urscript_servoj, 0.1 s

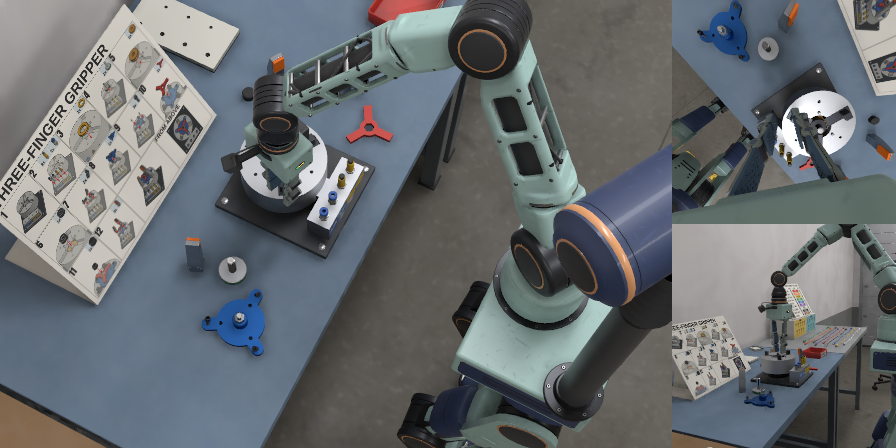R joints 32 33 44 111 -30 47 -44, 481 19 157, 0 0 -100, 95 -32 0, 28. Torso joints 409. Base. Camera 49 682 1849, 17 -35 -92, -89 -47 1
servoj([0.5670, 0.5793, 0.7612, 1.9438, -0.5314, 0.8286, -0.7650])
rq_move(204)
set_torso([0.409])
set_base([0.000, 0.000, 0.0000])

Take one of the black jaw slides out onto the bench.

servoj([0.6466, 0.5791, 0.7300, 1.9158, -0.5123, 0.8470, -0.8142])
